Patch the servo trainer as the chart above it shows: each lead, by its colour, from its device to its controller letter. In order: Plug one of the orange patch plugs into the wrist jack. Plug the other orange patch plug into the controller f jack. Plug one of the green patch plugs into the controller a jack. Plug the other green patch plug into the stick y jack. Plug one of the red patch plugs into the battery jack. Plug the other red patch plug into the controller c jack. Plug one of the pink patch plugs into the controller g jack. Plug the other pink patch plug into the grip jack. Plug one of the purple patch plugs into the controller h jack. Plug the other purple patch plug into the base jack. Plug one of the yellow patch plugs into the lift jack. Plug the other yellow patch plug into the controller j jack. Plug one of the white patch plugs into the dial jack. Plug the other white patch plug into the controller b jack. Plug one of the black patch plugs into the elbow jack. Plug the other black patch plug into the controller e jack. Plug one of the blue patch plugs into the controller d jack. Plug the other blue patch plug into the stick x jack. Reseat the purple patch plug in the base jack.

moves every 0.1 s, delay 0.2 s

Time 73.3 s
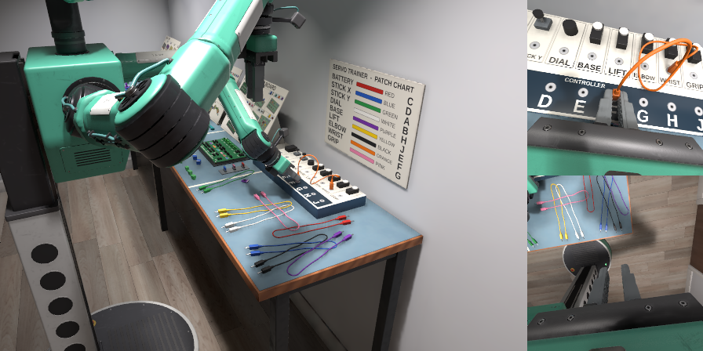C527 R491558451499600500545500411020e461543374 L526655554563571532545500411010e446564598

L498500500500500500509
hold
L499499501
L498497501
L494489499
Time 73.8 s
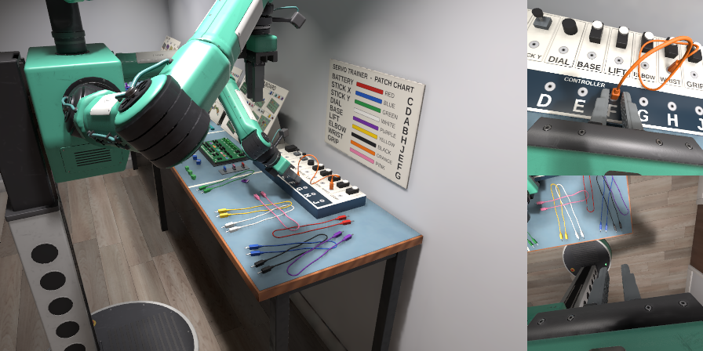C527 R491558450499600500545500410020e461543374 L526655554563571532545500411019e446565598

L488479497
L478469497499500501500
L468463499498499504500
L457461502494497512500
L448465506489495520500
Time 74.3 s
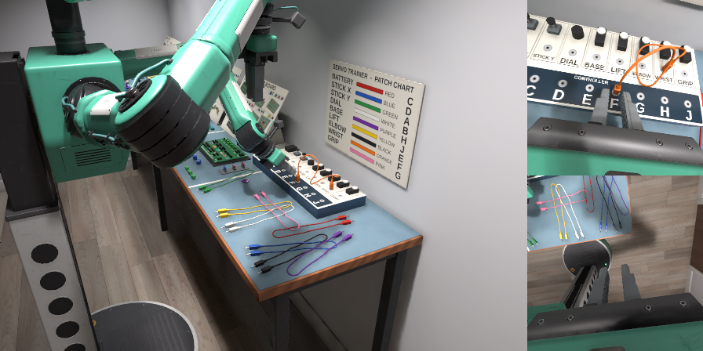C527 R491558450499600500545500411020e461543374 L518644553562572531545500411019e443555603

L446474510486494527500
L447484511483493530500
L449492510481493531500
L448498510481493531500
L448504510480493530500
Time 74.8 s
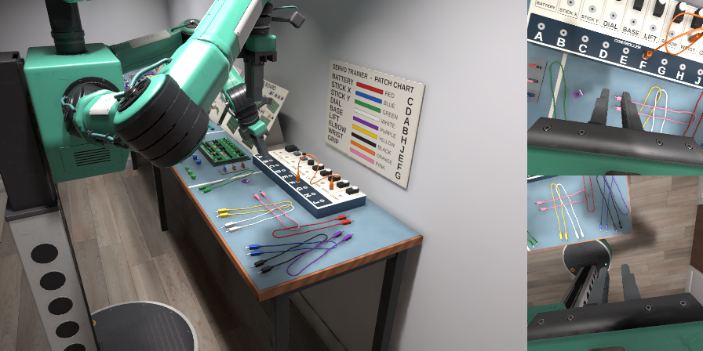C527 R491558451499600500545500411020e461543374 L492632556521597513554499416019e432547621

L448509510479493530500
L449514510478493529500
L450519509478493529500
L451526508477493528500e476546524
L453531506478494525500
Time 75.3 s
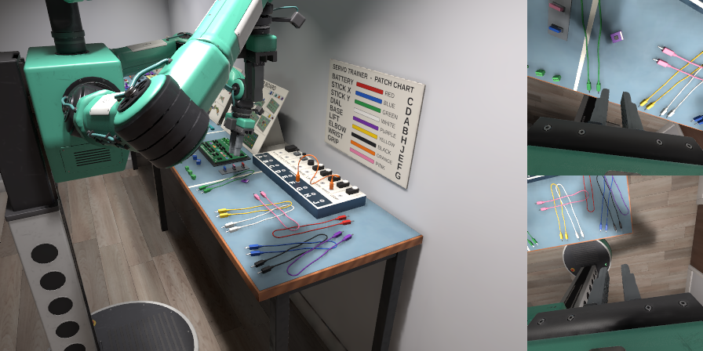C527 R491558451499600500545500411020e461543374 L466637561472593476564500423019e420563639

L460535504483495519500
L468536501489497513500
L479531499494498506500
L488523498
L495512499
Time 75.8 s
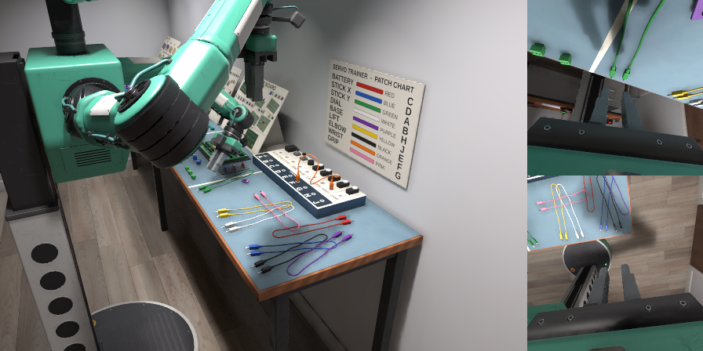C527 R491558451499600500545500411020e461544374 L448654562450571451570500428019e410584645

L497504500500500501500
hold
L499500501500500500500
hold
hold
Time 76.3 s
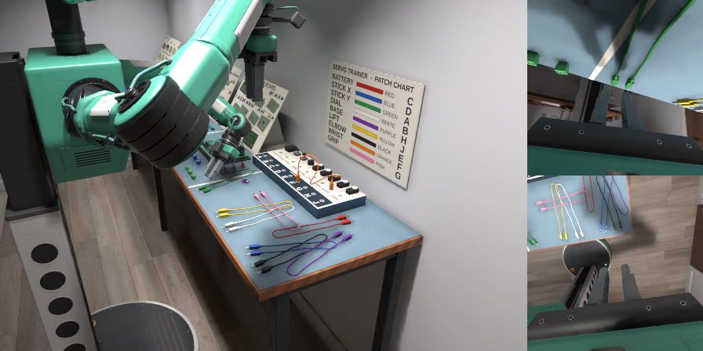C527 R491558450499600500545500411020e461544374 L447658562449571451570500429019e409586645

hold
L499500500
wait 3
L492508495500502500500
L486516491500503500500
L486520490e503509495
L491518493
L495512496
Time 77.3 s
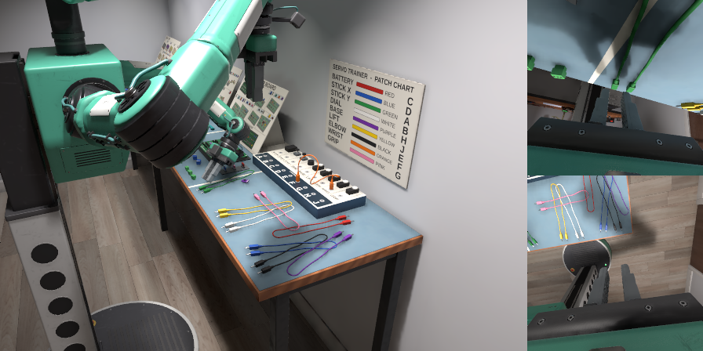C527 R491558450499600500545500411020e461543374 L444662560448570452568500427019e410589644

L497504499500500499481
L498501500
L498501500500500500500
hold
hold
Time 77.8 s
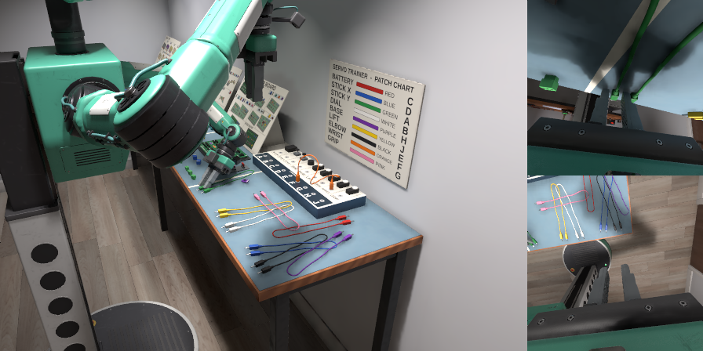C527 R491558450499600500545500411020e461543374 L443666558448571452568500427019e410590643

hold
L497500500
L497495501
L498488501
L504479505
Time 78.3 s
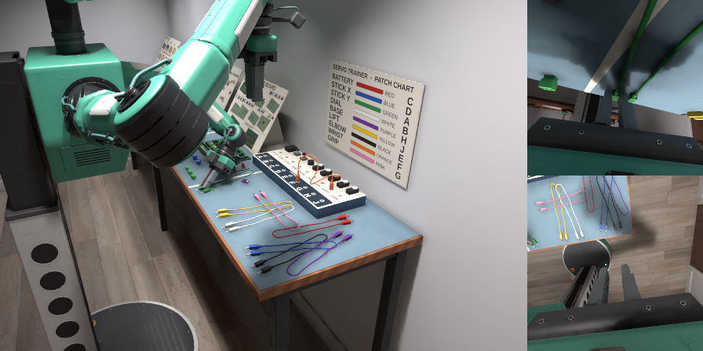C527 R491558450499600500545500410020e461543374 L442666558448571452568500427010e410590643

L509473509
L516466516503500497500
L520460520506501494500e501469505
L525456525510503489500e503458504
L528455527513504485500
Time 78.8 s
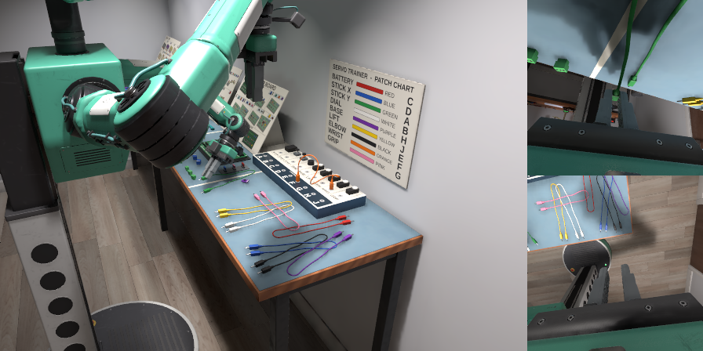C527 R491558450499600500545500411020e461543374 L447653563450573454568500427010e409580646

L528452526515505482500
L527448523516505480500
L525448519517505480500e497451498
L524450517516504480500e497455496
L526457518515504479500e495462496
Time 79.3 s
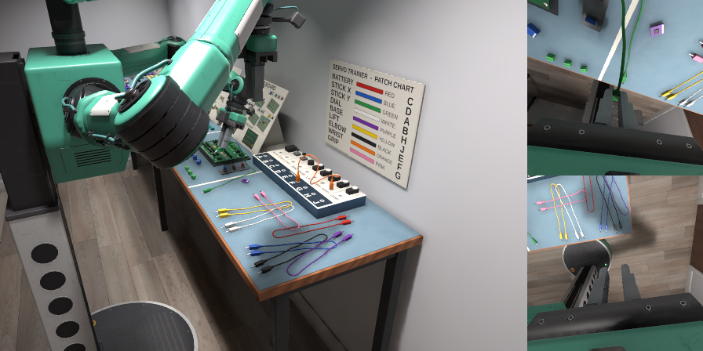C527 R491558450499600500545500411020e461543374 L462629575472594478562500422010e409556647

L528467522515505479500
L532479529515505479500
L535490535514505479500
L537501541514505478500
L538509544514504477500e491503507
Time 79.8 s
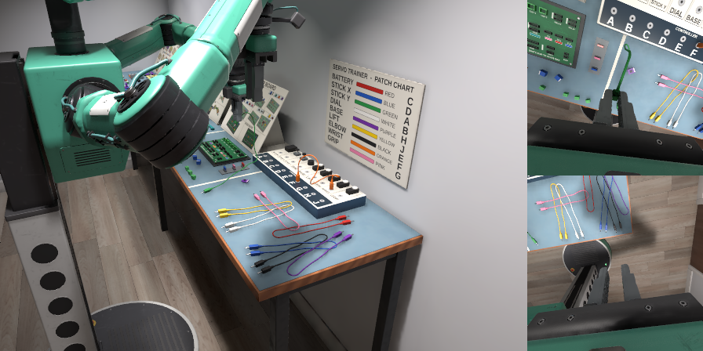C527 R491558450499600500545500411020e461543374 L477611587508600505555500417010e405542646

L534519540513504477500
L528527534513505477500
L520536525512505478500
L514541517510504480500
L506546508507503484500
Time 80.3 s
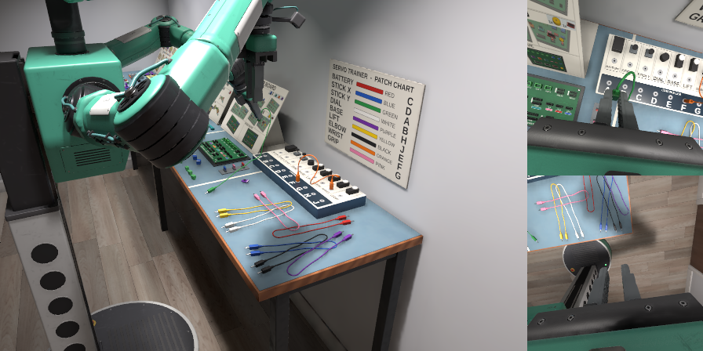C527 R491558450499600500545500411020e461543374 L495620607546585526549500413010e402549650

L500548503505502489500
L497544500
L498535500501501498500
L498524500
L498516500
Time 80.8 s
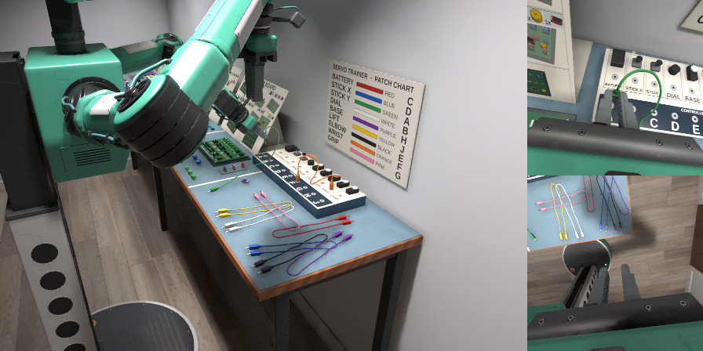C527 R491558451499600500545500410020e461543374 L498642610563571532545500411010e404565651

L498508500
hold
hold
hold
hold
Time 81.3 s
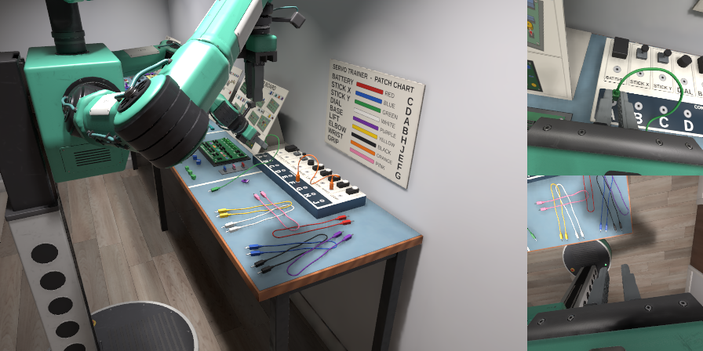C527 R491558450499600500545500411020e461543374 L498648610563571532545500411010e404568651

hold
hold
hold
hold
hold
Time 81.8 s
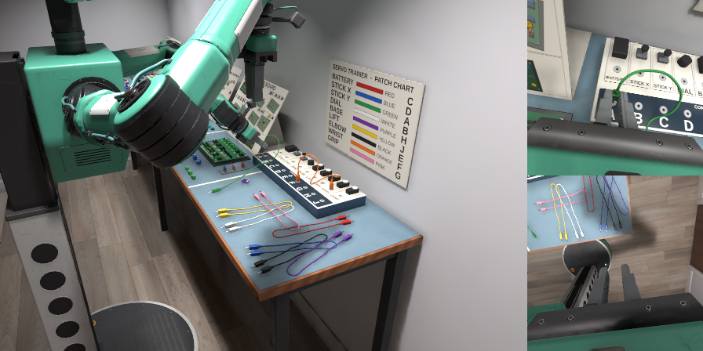C527 R491558450499600500545500410020e461543374 L498648610563571532545500411010e404568651

L499503500
L499507499
L498508499
L498506500
L499505501e503501498
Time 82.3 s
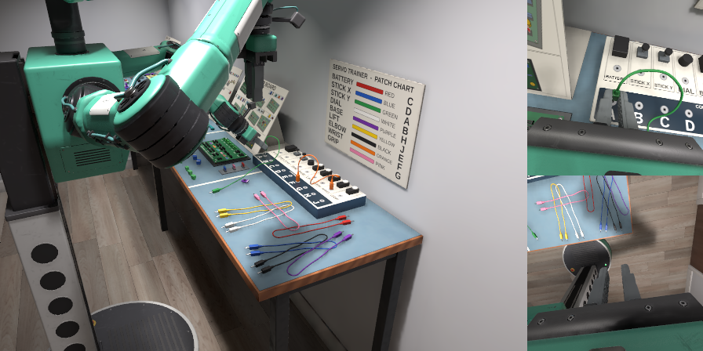C527 R491558450499600500545500411020e461543374 L498650610563571532545500411010e405570650

L499506500
L499509500
L499513500
L499514500
L499516500
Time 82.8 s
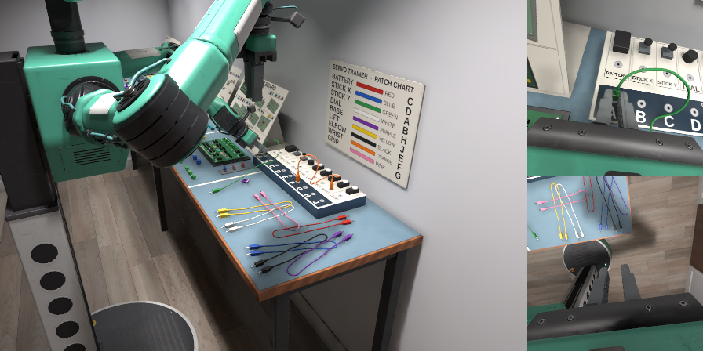C527 R491558450499600500545500411020e461543374 L498654610564570532545500411010e406571650

L499513500
hold
L499508501
L499503501
L499502501
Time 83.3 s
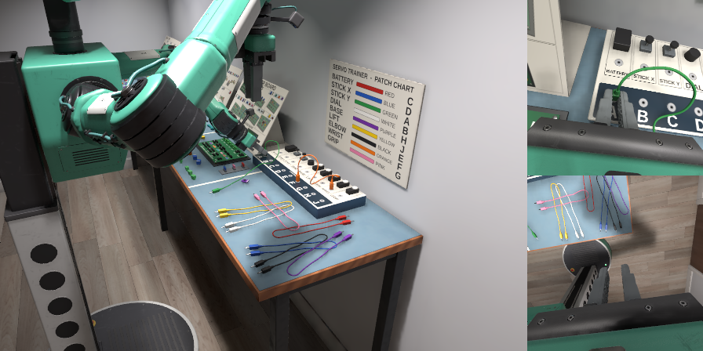C527 R491558450499600500545500411020e462543374 L498655610565569533545500411010e406573649

L499501500
hold
hold
L499501500499500500514
L499502500499500500509
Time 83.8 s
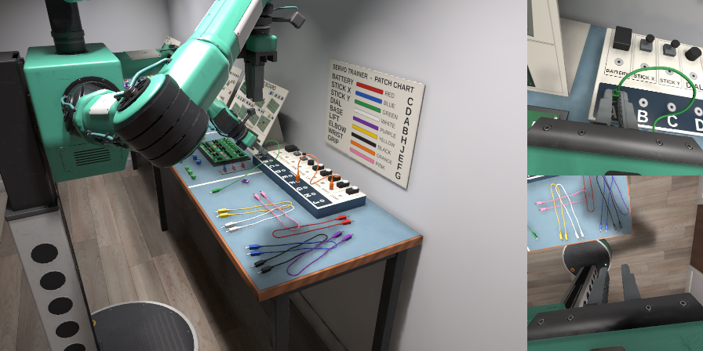C527 R491558451499600500545500410020e461543374 L498655610564570532545500411010e406572649

hold
hold
L498497500
L494489498
L490480495
